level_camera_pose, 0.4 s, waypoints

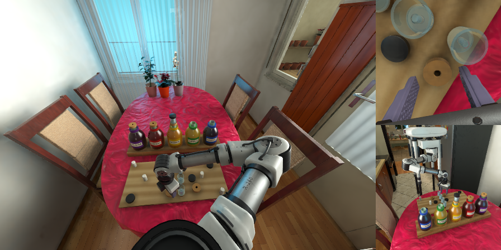R -91 646 269, 0 100 1, 70 0 -72, 59. Base. Head -11 40. Camera 1469, 0 64 77, 100 0 0
R477661317500600501570500428059 B500500500 E500500

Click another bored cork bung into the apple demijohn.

R477669317501600501570500428059
